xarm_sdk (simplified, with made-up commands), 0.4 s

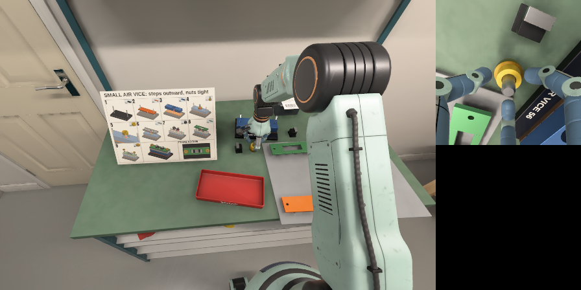R 551 -5 45, -1 -1 -100, 99 -16 -1, 44, tips 0 -30 147, 25 15 147, -26 15 147. Base. Head -5 52. Camera 44 203 700, 61 -5 -79, -9 -100 0
arm.set_servo_cartesian([551.1, -4.6, 45.1, -179.4, 0.4, 81.1])
arm.set_gripper_position(260)
arm.move_thumb(0.0, -30.0, 146.8)
arm.move_index(25.4, 14.8, 146.5)
arm.move_middle(-26.0, 14.9, 146.8)
base.move(0.0, 0.0, 0.0)
head.move(-5.1, 52.0)

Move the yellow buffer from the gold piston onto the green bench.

arm.set_servo_cartesian([551.0, -4.6, 31.4, -179.4, 0.4, 81.1])
arm.set_gripper_position(128)
arm.move_thumb(0.0, -18.0, 146.8)
arm.move_index(15.4, 8.8, 146.5)
arm.move_middle(-15.0, 8.9, 146.8)
base.move(0.0, -0.1, 0.0)
